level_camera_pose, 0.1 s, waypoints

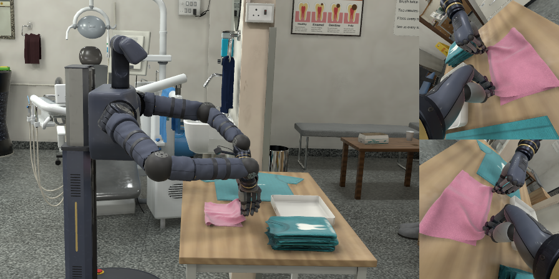R 148 664 1863, 0 100 0, 16 0 99, 0, tips 14 46 123, 22 50 126, 5 49 125, -13 47 121, -28 49 110. L 149 664 2037, 0 100 -1, -19 1 98, 0, tips 15 -43 124, 22 -53 126, 7 -46 124, -12 -47 122, -27 -49 109. Base. Camera 705, 1 21 98, 100 -3 0
R537666716500600500516500599000t500500500i500500500m500500500r500500500l500500500 L537666759500600499481501598000t500500500i500500500m500500500r500500500l500500500 B500500500

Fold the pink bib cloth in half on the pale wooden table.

R535662716500600500515500599001t506532481i496478489m500491495 L536663759500600499480501598000t505464480i497524489m498508495r500499500
